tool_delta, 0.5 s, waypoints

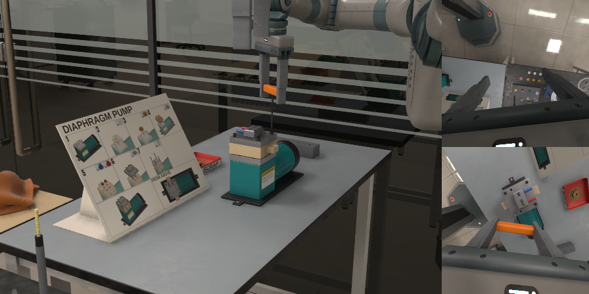R 139 360 1628, 0 100 0, -42 0 91, 79. L 46 108 903, 0 100 0, -25 0 -97, 128. Base. Camera 640, 0 30 96, 100 0 0

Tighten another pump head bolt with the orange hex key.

R500500500500500608490 L500500500 B500500500
